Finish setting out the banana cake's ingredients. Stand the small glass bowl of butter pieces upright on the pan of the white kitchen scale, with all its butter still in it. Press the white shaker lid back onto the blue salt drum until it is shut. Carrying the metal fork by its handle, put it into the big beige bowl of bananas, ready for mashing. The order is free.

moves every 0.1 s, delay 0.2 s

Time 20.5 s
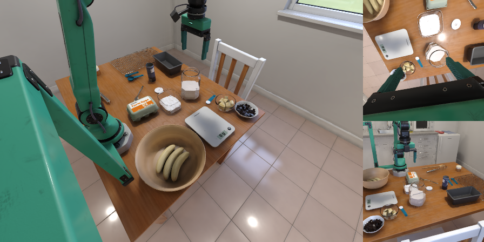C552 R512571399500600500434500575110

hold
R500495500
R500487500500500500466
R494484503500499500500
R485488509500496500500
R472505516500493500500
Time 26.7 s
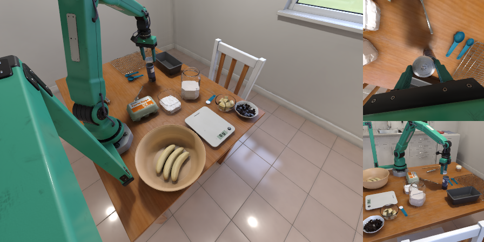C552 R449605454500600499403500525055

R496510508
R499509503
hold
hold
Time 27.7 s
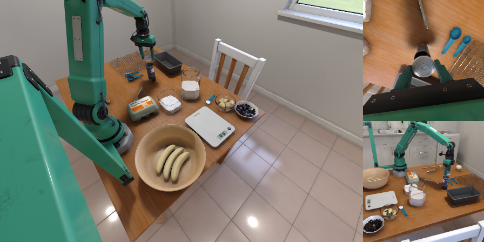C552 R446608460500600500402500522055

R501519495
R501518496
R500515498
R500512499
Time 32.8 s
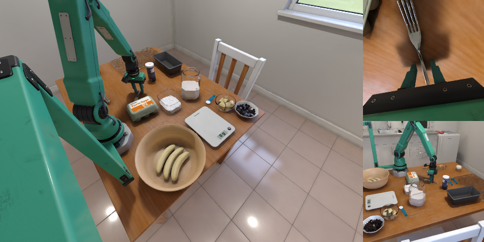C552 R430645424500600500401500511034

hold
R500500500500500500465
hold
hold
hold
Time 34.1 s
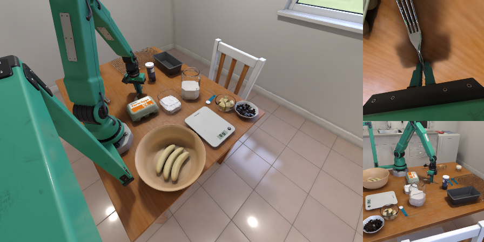C552 R430645424500600500401500511008

R509439490500505500500
R517435481499509500500
R527441469499515500500
R536452458499520500500
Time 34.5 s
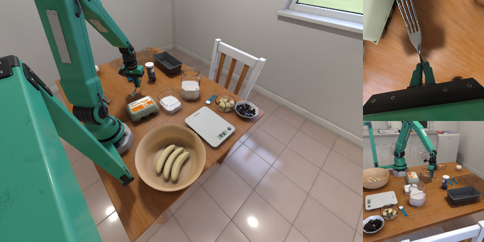C552 R431630423500600501401500513008

R544469448499524500500
R548482443500526500500
R550493439500528500500
R550498438500529500500
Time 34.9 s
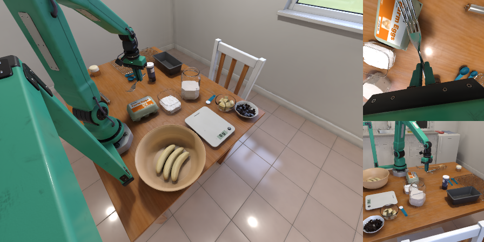C552 R442613410500600500405500532008

R549501436499529500500
R547502435499529501500
R544502433499530500500
R542502431500531500500
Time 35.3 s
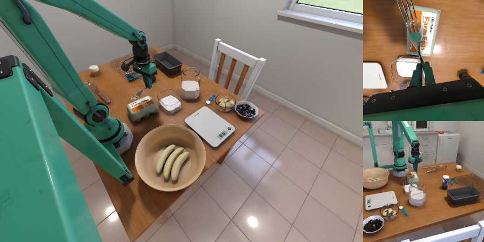C552 R459611390500600501421500561008

R539502429500531500500
R536502428500531500500
R532502426500531500500
R530502425500531500500
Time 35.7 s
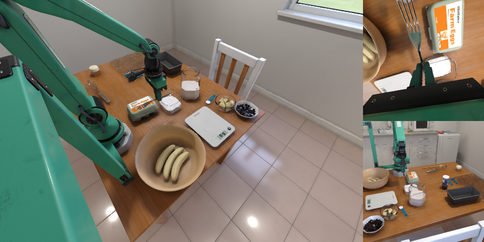C552 R473611368500600500446500584008

R527502424500531500500
R525503423500531500500
R523503422500531500500
R522504422500531500500
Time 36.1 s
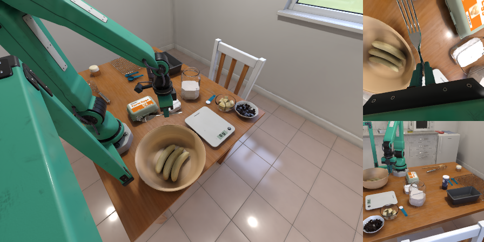C552 R484612343500600500479500598008

R521512425500530500500
R520523430500528500500
R515540448500521500500
R509552468500513499500
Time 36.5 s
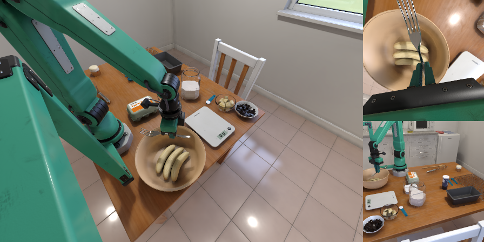C552 R491613317500600500514500599008

R504552485
R501544494
R500533498
R500523500
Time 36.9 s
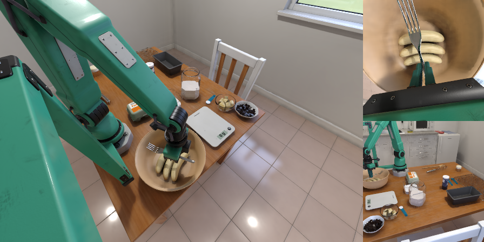C552 R495627304500600500532500595008

R500514500
hold
hold
hold
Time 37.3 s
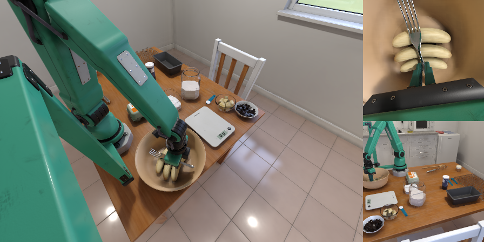C552 R495636303500600500533500594008

hold
R500500500500500500514
hold
hold
hold
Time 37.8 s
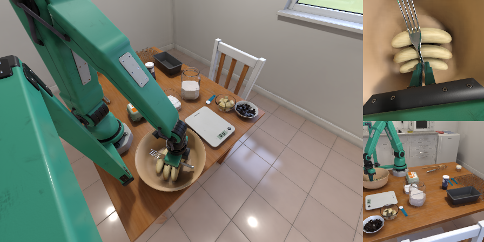C552 R495637303500600500533500594008

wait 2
R500492500
R499482500
R500467500
R501455503500499500500
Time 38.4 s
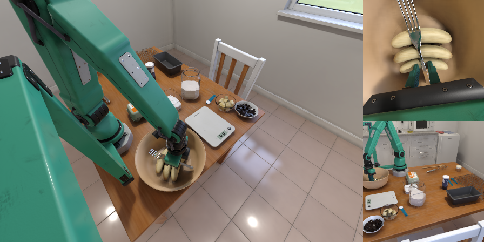C552 R495637303500600500533500594022

R507445512500494499500
R513444524499487498495
R522456540499478496500
R529472553498470495500
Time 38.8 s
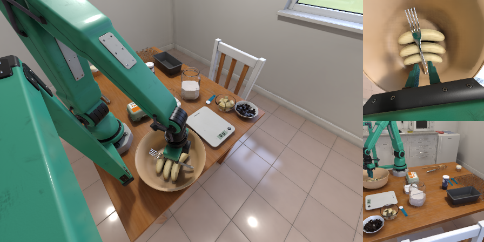C552 R496623305501600500531500595022

R534488562498465494500
R536498567498463494500
R537504569498463493500
R538507570498463493500
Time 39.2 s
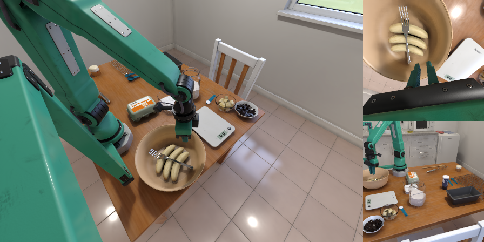C552 R505611320506600499501501600017

R538507571498463492500
R538507572498463492500
R538507572498463492500
R537507572498463492500
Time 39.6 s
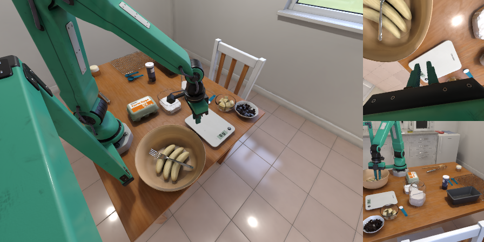C552 R517613342514599501460504592017

R537507572497463491500
R537507572497463491500
R536508571497463491500
R535511567496466491500
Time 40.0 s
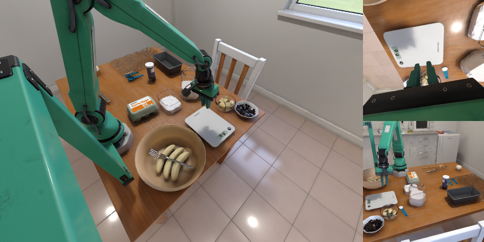C552 R529614365521598506426512567017

R531518556497472492500
R526526542498480494500
R519528527
R512526515500495498500
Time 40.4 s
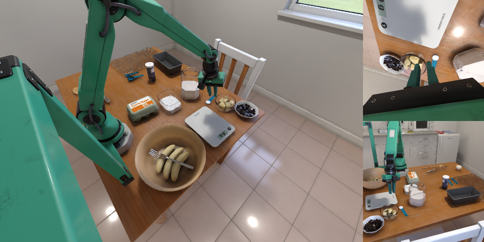C552 R541617387527596512408522533017

R507517507
hold
hold
R500501500
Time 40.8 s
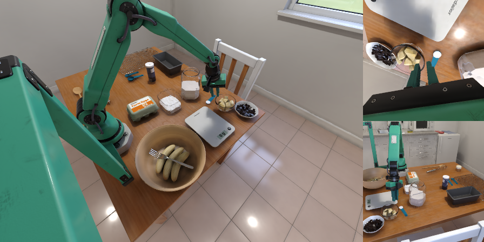C552 R546626394528595513406525524017

hold
hold
R502507501
R503514503
R505521504
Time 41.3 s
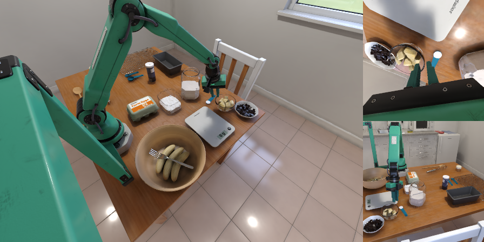C552 R546626394529595514406525524017

R506523504
R506522503
R506519503
R504513502
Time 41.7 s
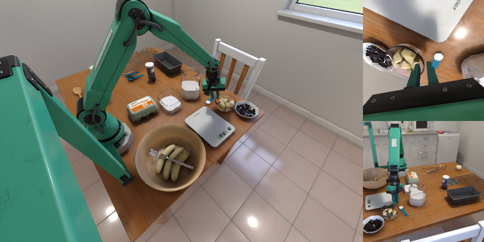C552 R548632395529595514406525524017

hold
hold
hold
hold
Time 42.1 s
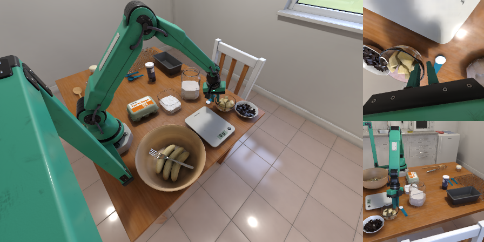C552 R549637396529595514406525524017

R500500500500500500483
hold
hold
hold
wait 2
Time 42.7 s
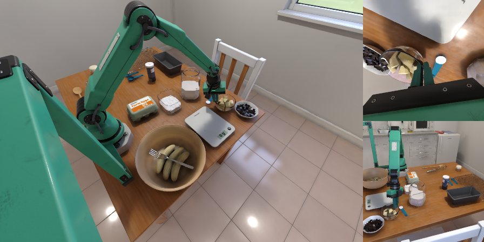C552 R549637396529595514406525524004

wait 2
R500492500
R499482500
R499466498
R495456493500501499500
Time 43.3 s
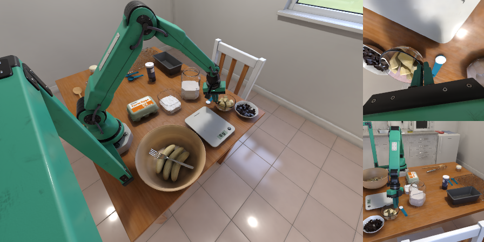C552 R549637396528595514406525524004

R485458481500502499500
R473469469500504499500
R464484459500505500500
R459496455500506500500
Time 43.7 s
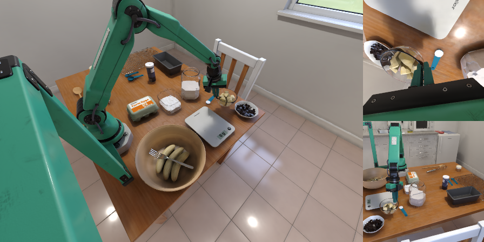C552 R547625394529595514406525524004

R458503453500506500500
R457506452500506500500
R459508453500506500500
R463512457499506500500
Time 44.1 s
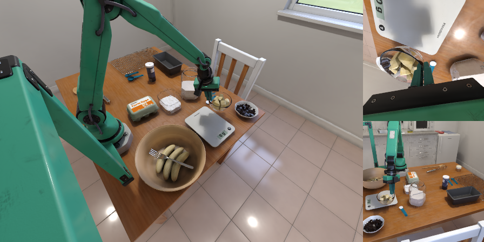C552 R534622381529595512408525530004

R474518469
R486522482
R495521491
R499517496
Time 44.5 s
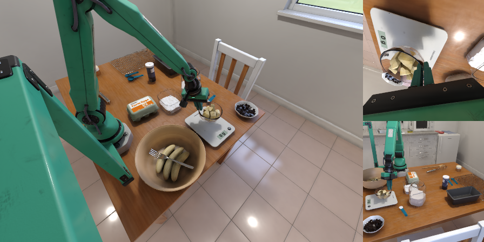C552 R522626367530595510410525536004

R500510498
hold
R500501499500500499500
R500500499
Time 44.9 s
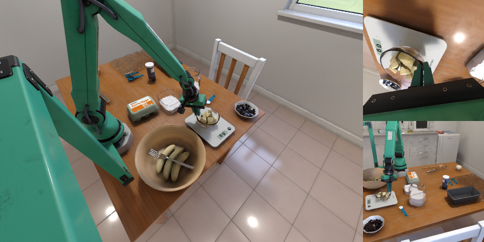C552 R520632365530595509410524537004

hold
hold
hold
R500500499500500500510
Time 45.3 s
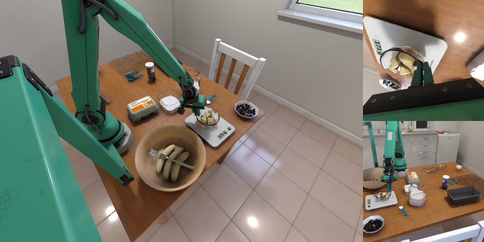C552 R520632365531595510410525537004

R500500499500500500509
hold
hold
hold
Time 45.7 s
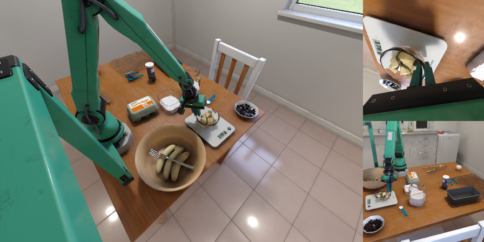C552 R520632365531595510410525537013

R498494499
R495486499
R492474498
R489464498500500500540
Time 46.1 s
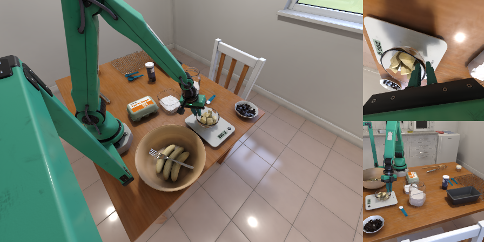C552 R520632365531595509410525537013

R489452498500500500540
R491445498500500500540
R495445498500500500540
R497451499500500500522
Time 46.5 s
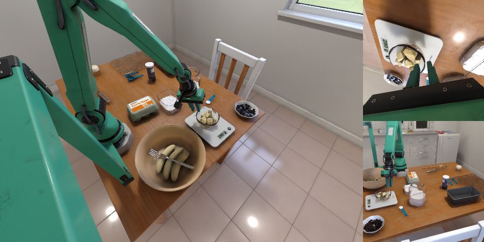C552 R517621364531595510411525537030

R499462500
R500473500
R500485500
hold
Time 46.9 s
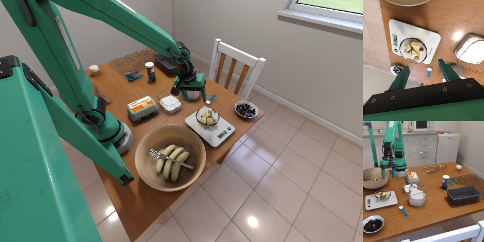C552 R516604364531595510411525537073

hold
hold
hold
hold
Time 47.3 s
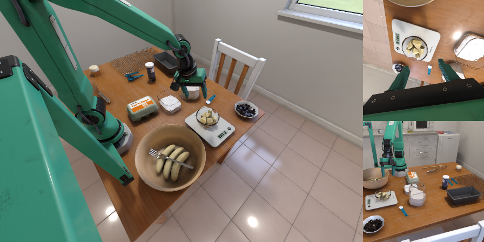C552 R516601364531595510411525537073

hold
hold
hold
hold
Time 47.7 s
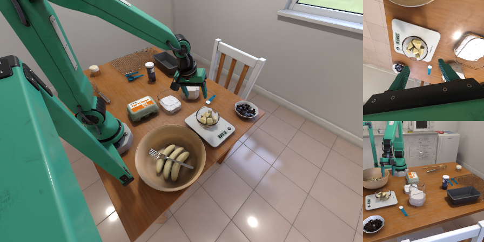C552 R516601364531595510411525537073

hold
hold
hold
hold
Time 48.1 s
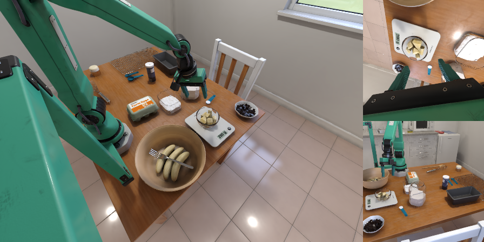C552 R516601364531595510411525537073

done
